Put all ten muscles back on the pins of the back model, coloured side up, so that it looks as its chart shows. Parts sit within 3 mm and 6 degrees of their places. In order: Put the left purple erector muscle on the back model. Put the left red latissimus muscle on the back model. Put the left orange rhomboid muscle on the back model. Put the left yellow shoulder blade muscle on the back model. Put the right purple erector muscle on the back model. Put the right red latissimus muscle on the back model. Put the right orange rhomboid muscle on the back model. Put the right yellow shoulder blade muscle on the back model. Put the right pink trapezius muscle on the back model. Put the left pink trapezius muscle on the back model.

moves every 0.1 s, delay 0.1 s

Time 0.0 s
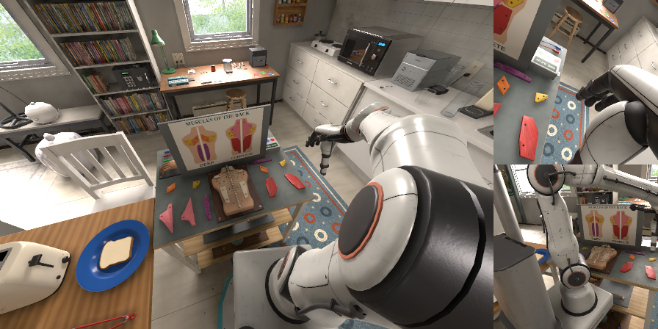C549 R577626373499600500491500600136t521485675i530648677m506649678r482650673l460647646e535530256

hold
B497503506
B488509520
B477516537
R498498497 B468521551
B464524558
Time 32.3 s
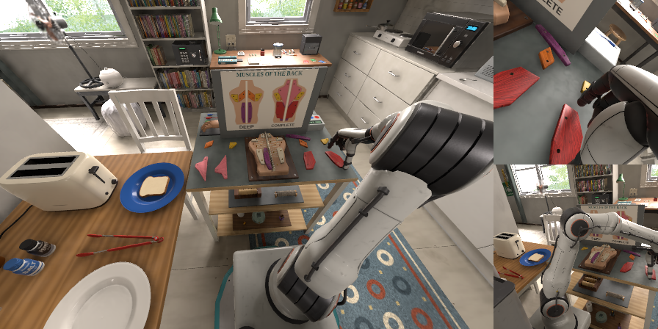C549 R614644393499600500483500598085t522494677i522639679m509562606r486557594l470556584e563538290

R500508500
R500505500
R499502499t500501500i500499500
R499501499t500506499i500493499
Rt500510500i500490500
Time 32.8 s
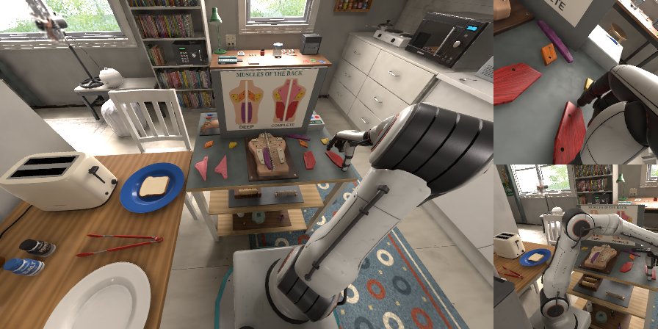C549 R614647393499600500483500598085t522494677i522639678m509562606r486557594l470556584e564538291

R500501499t500510500i500489500
Rt500512500i500487500
Rt500503500i500499500
Rt499503501i500496501m500500499r500500499l500500499
Rt500506501i501494501m500499495r500500496l500500496
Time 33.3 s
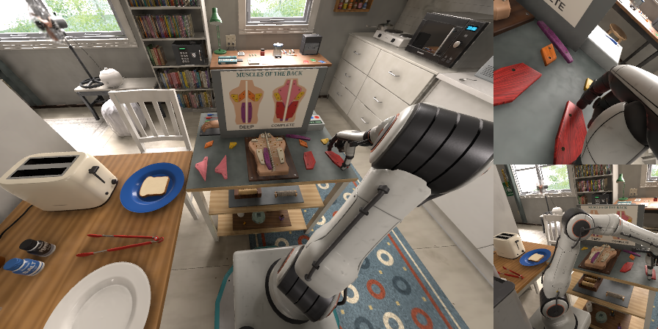C549 R614647393499600500483500598073t522502676i521631677m509562606r486557594l470556584e564538291

R499500499
R499494499t500507500i501492501m500500495r500500496l501501496
R496486499m500500495r500500496l501501497
R483477498
R469475497500501500500i499493501m500500496r500501496l500501497
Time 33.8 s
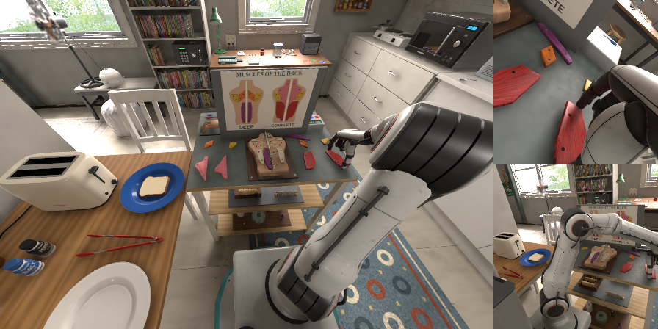C549 R613645393499600500483500598073t522502677i522631678m509561599r486557588l470557579e563538290

R458479497500502500500m500500496r500501496l500501497
R452483496500502500500
R449487496m500501497r500501497l500501498
R449489496500501500500
R449491496500502500500m500502499r499502498
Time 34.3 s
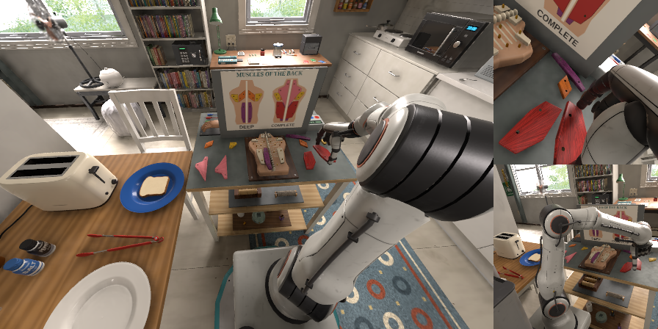C549 R591635391500600500486500599073t521502677i521631678m509562593r486558583l469558575e549532278

R449492495500502501500
R448493496499502501500
R448493496
R448494496500501501500
R449494496501502501500
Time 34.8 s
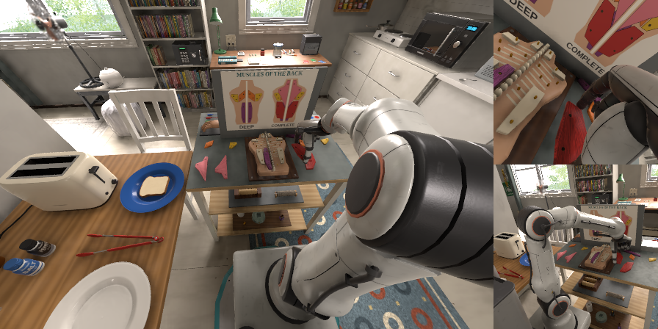C549 R562631389500600499489501599074t522502677i521631678m509563592r485560582l469559574e540530265

R449495496500502501500
R449496496500502501500
R448498496
R450499496500501501500
R459503497500502501500
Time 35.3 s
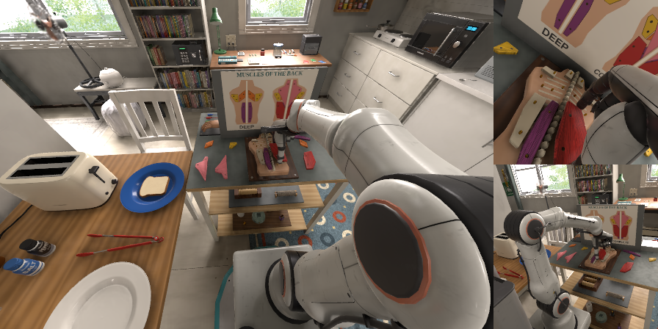C549 R534629386501600500493500600074t522502677i521631678m509563592r485560582l469559574e539530256

R471506498
R486505498
R496502499
hold
hold
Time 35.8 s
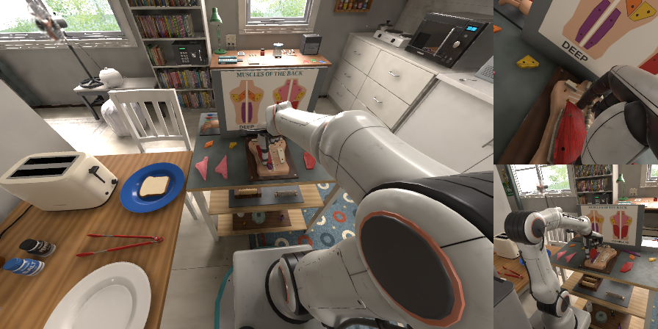C549 R521631385501600500495500600074t522502677i521631678m509563592r485560582l469559574e540530257

R500499499500500501500
hold
R501500500
hold
R501501500
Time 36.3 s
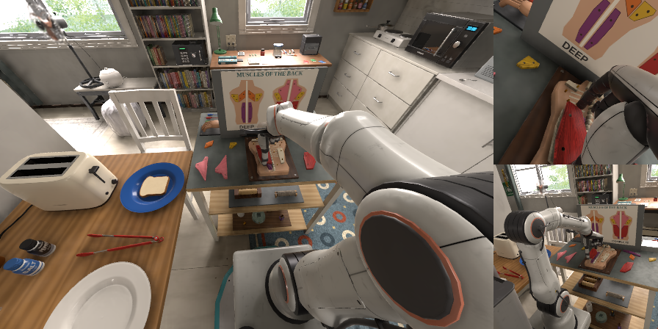C549 R521631385500600500495500600074t522502677i521631678m509563592r485560582l469559574e540530257

R500503500500500499500
R500504500
R500504499
R501504499
R500504500
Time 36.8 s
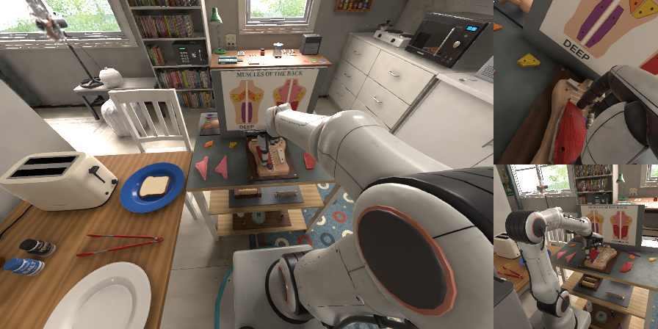C549 R521633385501600500495500600074t522502677i521631678m509563592r485560582l469559574e540530258

R500503500
hold
hold
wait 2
R501500500
R502501500
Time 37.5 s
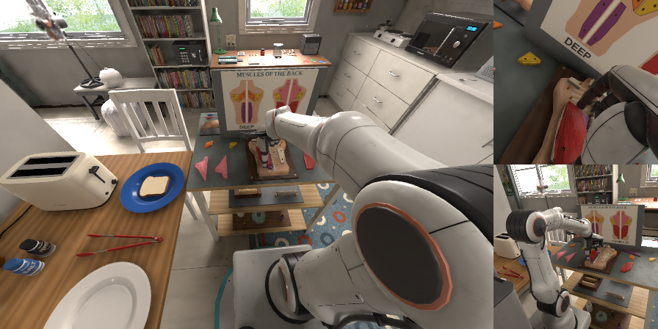C549 R521634385501600500495500600074t522502677i521631678m509563592r485560582l469559574e540530258

Rt499507501i501493501
R500499500
R500499499
hold
hold
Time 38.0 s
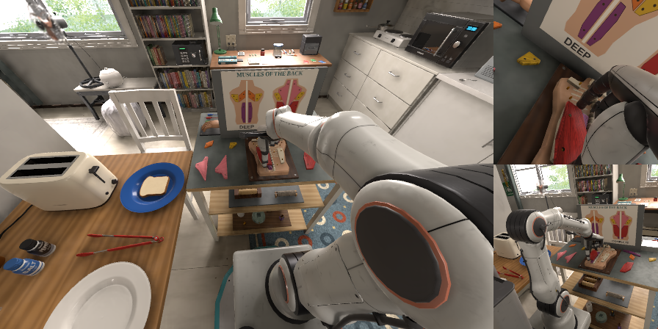C549 R521634385501600500495500600074t521502677i521631678m509563592r485560582l469559574e540530258

R501500500
hold
Rt500506500i501494500
Rt500503500i500497500
R501499499t499500500i500501500
Rt500499500
Rt500498500i500502500
R500495500t500498500i500502500
R500490501t500496500i500504500
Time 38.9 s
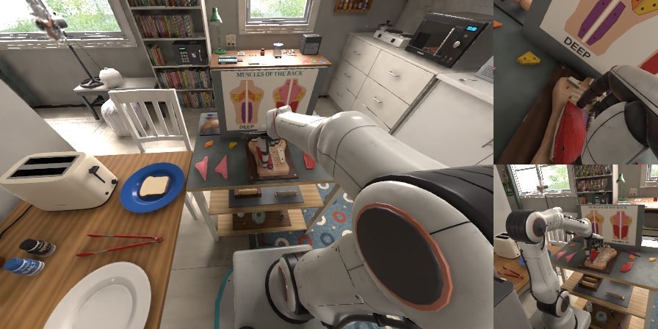C549 R521634385501600500495500600077t521500677i522633678m509563592r485560582l469559574e540530258

R492490504500495499500t500496500m500499503r500499502l500499502
R481493509499489498500t500501500i500499500m500498514r500498510l501496510
R474498513499485497500t500509500i500492500r500498512l501497510
R472500514500484498500t500512500i500488500
R471502513500484498500t500512500i500489500m500501502
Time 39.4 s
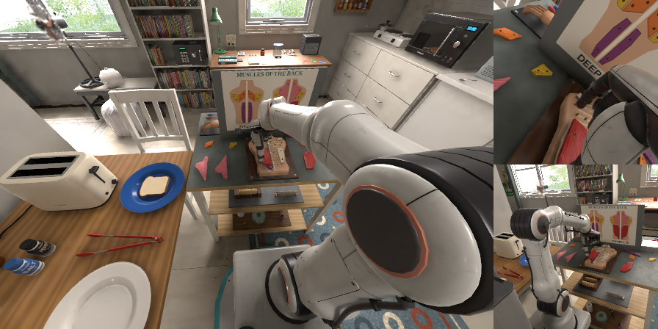C549 R513631390504600499478502597072t521503677i522631678m509561605r486557592l470555584e540530262

R472503513500484498500t500511500i500489500
R472504513501484498500t500511500i500488500
R472504513501484498500t500509498i499488494
R471504513501484498500t500509494i500488487
R472504513501484498500t500509486i502488479
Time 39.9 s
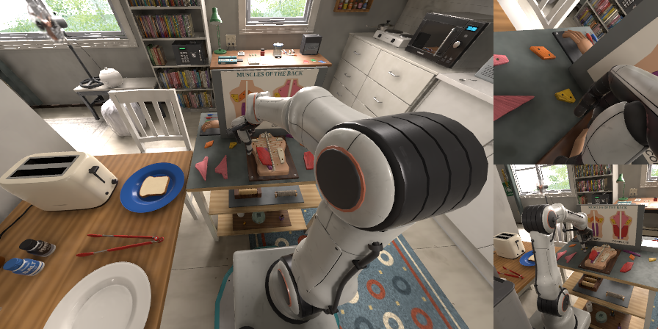C549 R496633398511599502447504585042t521521674i521608672m509562606r486557594l470556585e536531278

R472504513501484498500t501508484i501496490
R472504513502484498500t500503492i501497492
R471505512502484498500t501505491
R472505512502484499500t501506493i500499500m500500499r500500499l501500499
R473506512502484499500t501502496i500502501l501500500
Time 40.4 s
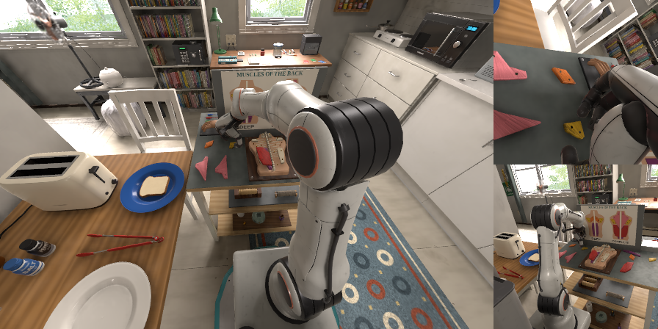C549 R482635405515599507426507567029t523531658i523600657m509562606r486557594l470556585e531534288

R473506513502484498500t500499502i500499499m500499500r501500500
R472506512502484499500t499498505i501496497m500500499r500500499l500500499
R472506512503484499500t499497503i500500499
R473507512503484499500t501501497i500501500m500500501r500500501l500500501
R473508512503484499500m500500501l500500501
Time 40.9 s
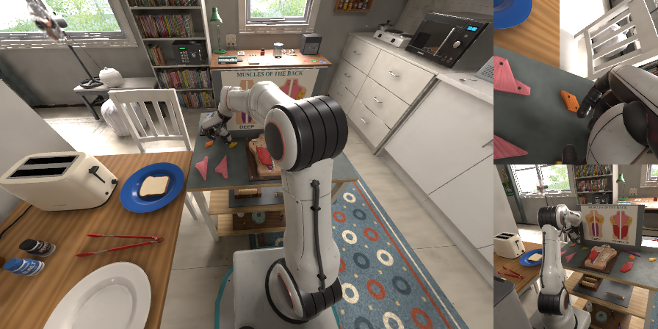C549 R465640413516597517408509538029t522531658i523600656m509562604r486557593l470556584e524541303

R473510512503484499500r500500501
R474511512503484499500
R478513510503487500500
R484515507502491501500
R492511504502495501500
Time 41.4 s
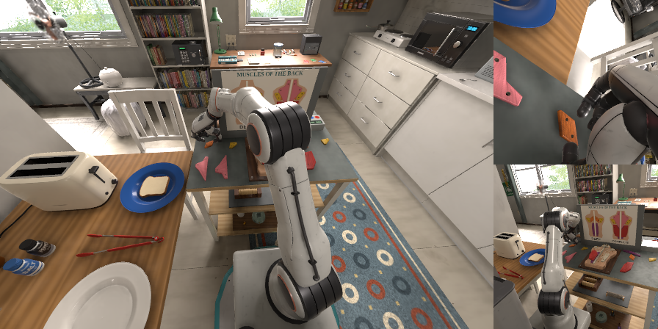C549 R452646419514596524402510515027t524533655i523601656m509562605r486557594l469556585e518548312

R498504502501498501500
hold
R501499499
hold
hold
hold
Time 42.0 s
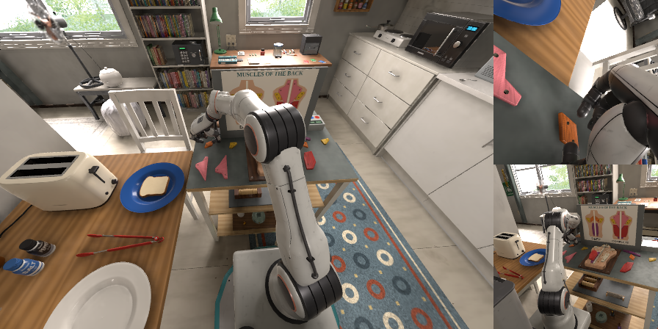C549 R450648420512596526401509512027t524533655i523601656m509562605r486557594l469556585e517551314

R502498499
hold
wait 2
R500502500500499500500
R500505500500499499500
R501507500
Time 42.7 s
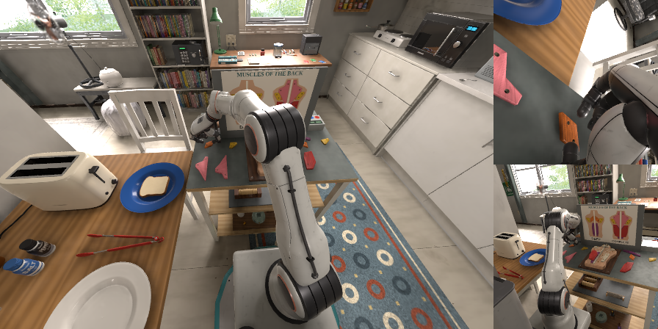C549 R450649420512596526401510511027t524533655i523601656m509562605r486557594l469556585e517551315

R501506499
R501504499
R501502499t500505500i500497500
R501501499t501511500i501492500
R501501499t501513500i502489501
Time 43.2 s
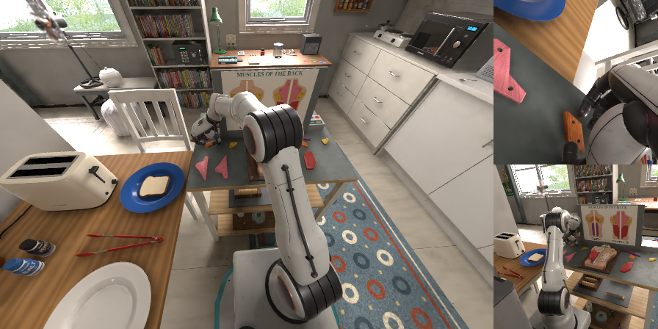C549 R450651420513596526401510511024t524535655i524599656m509562605r486557594l469556585e516552315

Rt500510500i501489501
Rt500497499i500500499m500500499r500500499l501500499
Rt500499498i500499498m500500496r500500496l501500496
R502501500m500500495r500500496
R502494499t501504499i500497500m500500495r500500496l501501496
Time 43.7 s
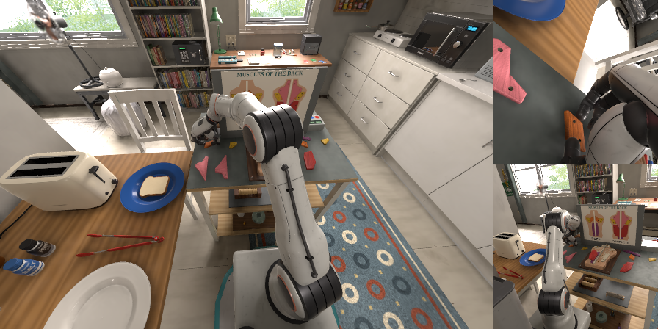C549 R450652420513596526401510511017t524540654i524593655m509562603r486557591l470556582e516552316

R505487499m500500496r500500496l501501496
R516482497501499500500m500500496r500500496
R529482495500498499500t500502499i500498499m500500496r500501496l500501497
R538484493500498499500
R543485493499497498500r499502499
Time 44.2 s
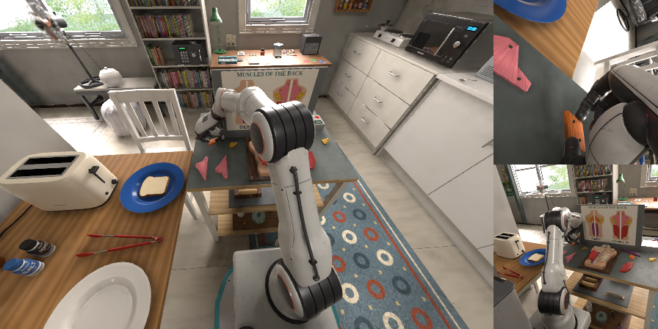C549 R459645418513595527401511509016t524540655i524593656m509562596r486558585l470557577e520548312

R545486493499497498500l500500501
R546487493499498498500t500503499i500498500
R547488492499498498500t501504499m500501499r500501499l500500499
R546488492499497498500i501497499m500501498r500501498
R546489493499497497500m500501498r500501497l501501498
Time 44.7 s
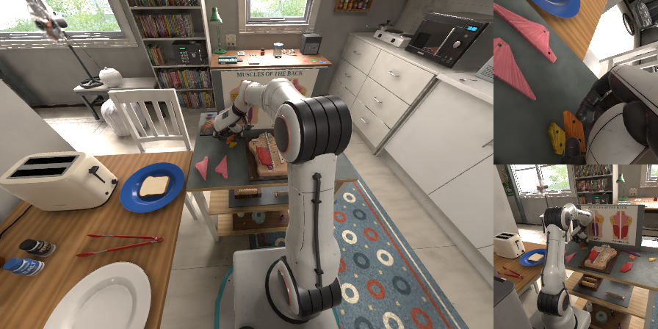C549 R484638415514595528401513504016t524540655i524593656m509563594r486559584l469558576e529541305

R547490493499498497500m500500498
R548492493499498497500l501501499
R548493493499497498500
R546496493499497498500
R544500494499498497500
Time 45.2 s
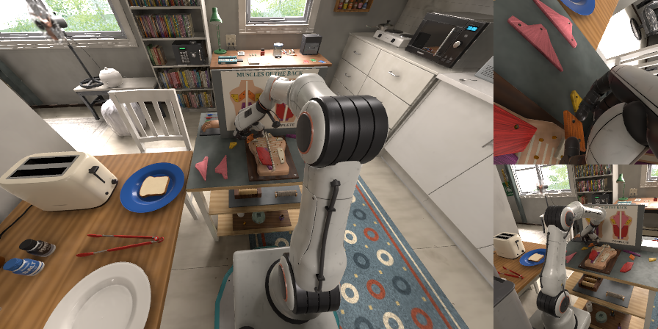C549 R511634411515594529401516498016t524540655i525593656m509563592r486560582l469559575e538538299

R535507495499498497500
R522512496
R510509497
R503502499t501503499i500498500
Rm500500501r500500501l500499501
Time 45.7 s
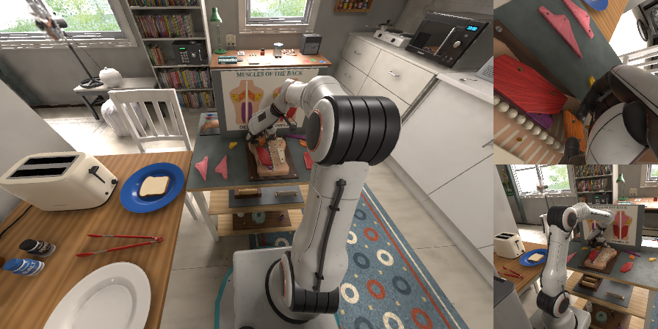C549 R522637410516594529402518496016t524540655i525593656m509563592r486560582l469559575e541538299

Rm500500502
Rm500500503r500499502l501499502
R501499500500501500500m500500503r500499502l501499502
R502500501500503501500
hold
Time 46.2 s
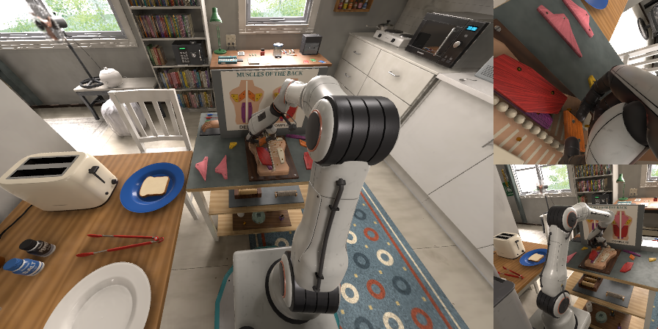C549 R522637410517594528402518497016t525540655i525593656m509563595r486559585l470557577e541538300

R501501499
R500501499
R500502499
R500503499
R500504499
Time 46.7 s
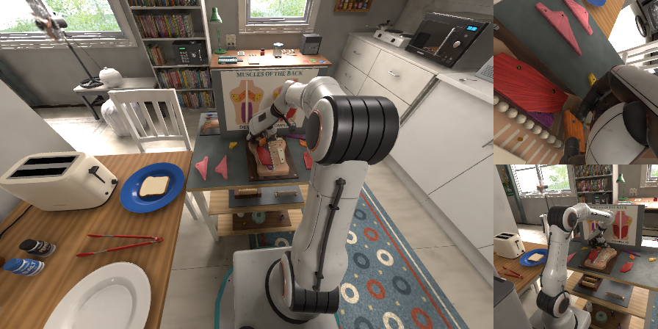C549 R522639411517595528402518499016t525540655i525593656m509563596r486559585l469557577e541538300

R500503499
R500499499
hold
hold
R501499499
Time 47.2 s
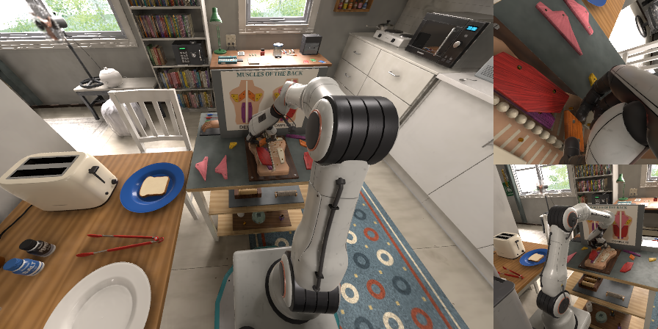C549 R522639411516595528402518499016t525540655i525592656m509563596r486559585l469557577e541538300

hold
hold
Rt500502499i500499499r500500501
Rt500501500i500499500r500500501
Rt500499500i500501500r500500499
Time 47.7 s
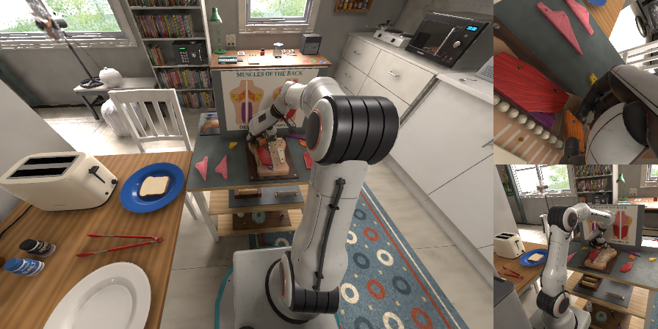C549 R522639411516595528402518499016t525540655i525593656m509563596r486559585l470557577e541538300

Rt500498500i500502500r500500499
Rt500497500i500502500
Rt500497500i500503500
Rt499496500i499504500
Ri499504500
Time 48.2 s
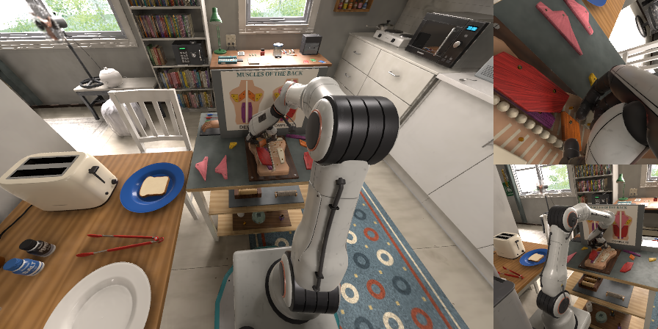C549 R522639411516595528402518499021t525537655i525595656m509563596r486559585l470557577e541538300

Rt500498500
Ri500503500
hold
hold
Ri500501501
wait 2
R501493499
R504486499500502500500t499497500i499504501m500500502r500499502l500500502
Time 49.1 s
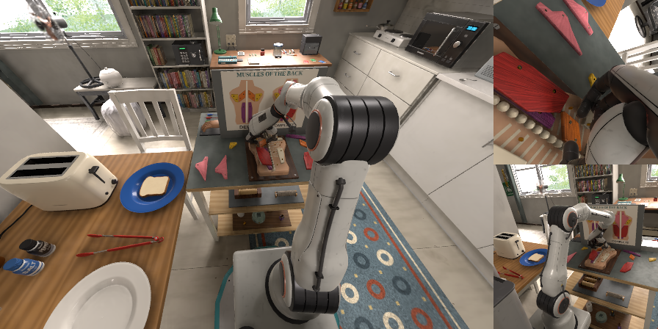C549 R522639410516595528402517499025t524534655i524599656m509563596r486559585l470557577e541538300

R517484499498508502500i499502500m500499506r500498504
R530489499496513503500m500499507r500499506l500500502
R538494499496516504500m500500506r500500506l500500502
R539498499496517505500r500500503l500500502
R539500499496518505500m500500502r500500503l500500502
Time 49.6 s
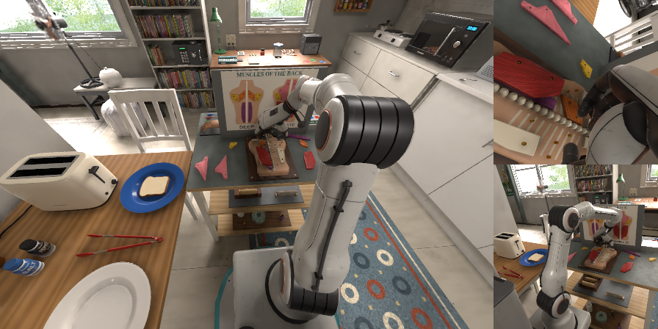C549 R538633410515597518403511521029t524531655i523602657m509562604r486557592l469557581e546538298

R539501500496518505500l501500502
R539502501497517505500l501500502
R540503502497517505500
R540503502498518505500l500499502
R539503503499518506500
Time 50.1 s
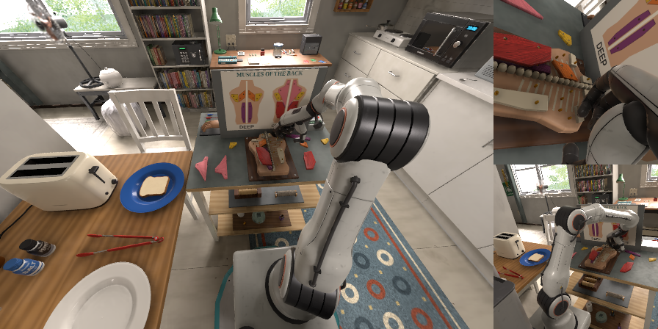C549 R557635410509599508413504549029t524531655i523602657m509562605r486557594l470557583e551539300

R539503504499517506500
R539504506499517506500
R539504508499517506500
R538505508500517505500l501500500
R538505509501518505500
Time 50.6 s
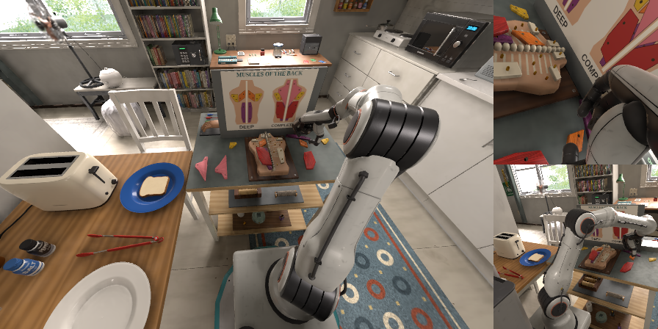C549 R578638414498600503434496575029t524531655i523602657m509562605r486557594l469556584e560542303

R538505510501518506500
R539506511502517506500
R538508511503517505500
R538510512503518505500
R536512512503518505500
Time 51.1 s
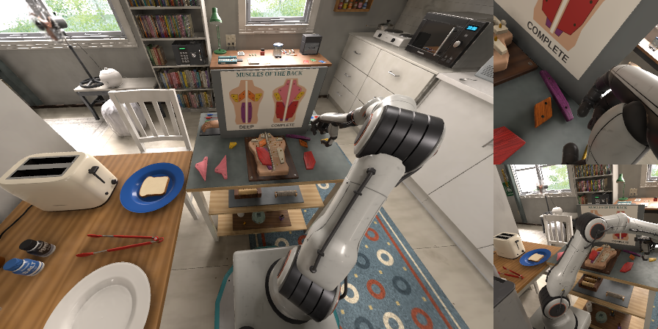C549 R599642421487599507464489592029t524531655i523602657m509562605r486557594l470556584e569547306

R530514510503514503500
R520514507503510501500
R509508504502505500500
R502502501
R499499499
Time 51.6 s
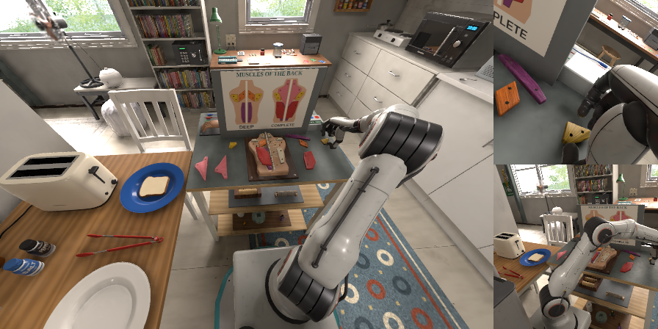C549 R611648425483598513483484597029t524531655i523602657m509562605r486557594l470556584e575552309

hold
hold
hold
R498499500
hold
R498499499
